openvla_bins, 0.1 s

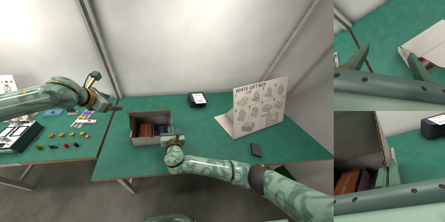R 18 83 608, -8 -55 83, 100 -5 7, 2. L -250 -41 517, 22 4 97, 77 60 -20, 82. Base. Camera 587, 0 -71 -70

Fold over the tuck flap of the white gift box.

128 128 128 128 128 128 9 144 124 125 110 131 152 190 128 128 128
